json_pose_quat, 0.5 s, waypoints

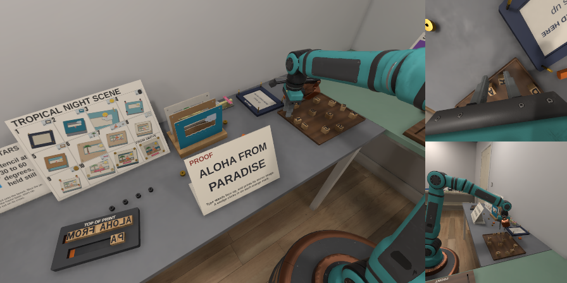R 648 -231 52, -1 1 -100, 81 -59 -1, 33. Base. Camera 253 432 632, 57 -37 -73, -59 -80 -6
{"arm": {"position": [0.648, -0.231, 0.052], "rotation": [0.006, -0.891, -0.453, 0.000], "gripper": 0.033}, "base": [0.000, 0.000, 0.000]}

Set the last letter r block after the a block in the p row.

{"arm": {"position": [0.647, -0.259, 0.049], "rotation": [0.003, -0.897, -0.442, 0.003]}}
